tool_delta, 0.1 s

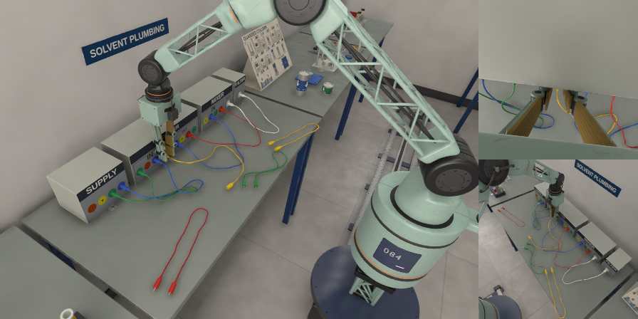R -235 760 913, 0 100 0, 52 0 85, 29. Camera 1651, 3 65 76, 100 -5 0

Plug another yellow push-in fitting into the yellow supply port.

R500500500
